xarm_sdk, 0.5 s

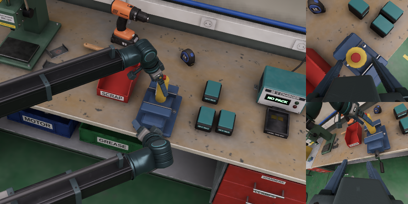R 762 -7 1081, 22 79 -57, 57 -58 -58, 52. L 959 197 995, 36 1 -93, 3 -100 0, 80. Camera 292 -705 2206, 38 53 -76, 87 -49 9
right.set_servo_cartesian([761.6, -6.9, 1081.1, -134.7, -35.3, 14.5])
right.set_gripper_position(549)
left.set_servo_cartesian([958.9, 196.7, 995.1, 179.8, -20.9, 1.9])
left.set_gripper_position(850)

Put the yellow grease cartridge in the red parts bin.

right.set_servo_cartesian([761.5, -6.9, 1081.5, -134.8, -35.2, 14.5])
left.set_servo_cartesian([981.4, 197.1, 995.7, 179.8, -21.0, 1.9])
left.set_gripper_position(425)
